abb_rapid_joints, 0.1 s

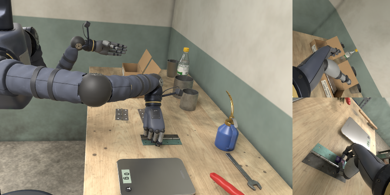R joints 94 27 -105 77 76 -102 139, 603 -223 4, 0 11 -99, 0 -99 -11, 7, tips 17 31 107, 18 61 108, 6 45 64, -10 42 57, -22 41 52. L joints 8 22 22 141 17 -72 106, 514 353 206, 90 -43 -5, -42 -89 18, 96, tips 15 12 123, 21 -106 124, 4 -106 125, -13 -107 122, -28 -104 102. Torso joints 653. Camera 364 -1060 572, 20 89 -41, 98 -17 10
T_ROB_R: MoveAbsJ [94.0,26.9,-104.6,76.9,76.5,-101.7,138.8], vmax, fine, tool0;
T_ROB_R: g_MoveTo 7.1;
T_ROB_R: Set_thumb [16.9,30.7,107.2];
T_ROB_R: Set_index [18.0,61.1,108.1];
T_ROB_R: Set_middle [6.3,44.6,64.4];
T_ROB_R: Set_ring [-10.3,42.2,57.0];
T_ROB_R: Set_little [-21.7,41.1,51.8];
T_ROB_L: MoveAbsJ [8.3,21.6,21.7,140.6,17.3,-72.1,105.8], vmax, fine, tool0;
T_ROB_L: g_MoveTo 96.0;
T_ROB_L: Set_thumb [15.0,12.0,123.1];
T_ROB_L: Set_index [21.1,-105.7,124.2];
T_ROB_L: Set_middle [3.9,-106.2,125.3];
T_ROB_L: Set_ring [-12.6,-106.9,121.5];
T_ROB_L: Set_little [-28.2,-104.4,102.2];
Set_torso [653.2];

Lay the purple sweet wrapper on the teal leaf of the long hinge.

T_ROB_R: MoveAbsJ [93.8,26.8,-104.6,76.8,76.3,-101.5,138.8], vmax, fine, tool0;
T_ROB_R: g_MoveTo 6.1;
T_ROB_R: Set_thumb [16.9,30.7,106.7];
T_ROB_R: Set_index [18.0,61.0,107.5];
T_ROB_R: Set_ring [-10.4,42.4,56.7];
T_ROB_R: Set_little [-21.1,40.3,52.4];
